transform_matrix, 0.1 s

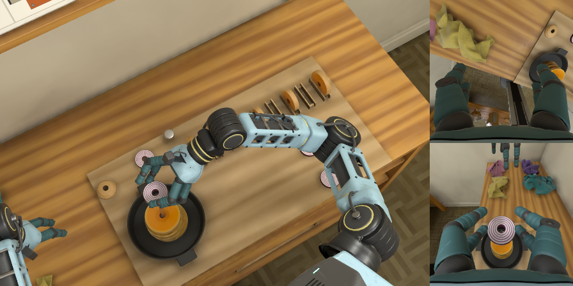R 485 -51 305, 31 79 -53, 93 -36 0, 44, tips 19 -30 131, 19 30 131, -19 32 131, -19 -32 131. L 596 203 293, 0 0 -100, 0 -100 0, 112, tips 19 66 131, 19 -66 131, -19 -66 131, -19 66 131. Base. Camera 145 127 1408, 25 -29 -92, -78 -62 -2
right matrix: 0.195 0.931 0.308 0.485 0.493 -0.365 0.790 -0.051 0.848 -0.002 -0.530 0.305; gripper: 0.044; thumb: 0.019 -0.030 0.131; index: 0.019 0.030 0.131; middle: -0.019 0.032 0.131; ring: -0.019 -0.032 0.131
left matrix: 1.000 0.002 -0.003 0.596 0.002 -1.000 0.000 0.203 -0.003 0.000 -1.000 0.293; gripper: 0.112; thumb: 0.019 0.066 0.131; index: 0.019 -0.066 0.131; middle: -0.019 -0.066 0.131; ring: -0.019 0.066 0.131
base: 0.000 0.000 0.000

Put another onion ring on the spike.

right matrix: 0.195 0.931 0.308 0.485 0.492 -0.365 0.790 -0.051 0.848 -0.003 -0.530 0.294; middle: -0.019 0.015 0.128; ring: -0.019 -0.015 0.128
left matrix: 1.000 0.002 -0.002 0.596 0.002 -1.000 0.000 0.203 -0.002 0.000 -1.000 0.293
